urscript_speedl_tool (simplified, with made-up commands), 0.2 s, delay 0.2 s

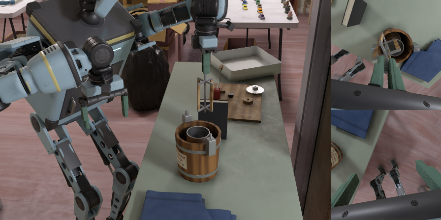R -194 595 1023, 0 100 0, -87 0 -49, 110. L 113 529 1210, 0 100 0, 13 0 -99, 9. Base. Camera 902, -2 49 87, 100 3 0

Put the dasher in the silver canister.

right: speedl(in_tool([0.000, 0.000, 0.000, 0.00, 0.00, 0.00]), a=5)
right: rq_move(0)
left: speedl(in_tool([-0.044, 0.059, 0.125, 0.00, 0.00, 0.00]), a=5)
left: rq_move(255)
set_base([0.000, 0.000, 0.00])
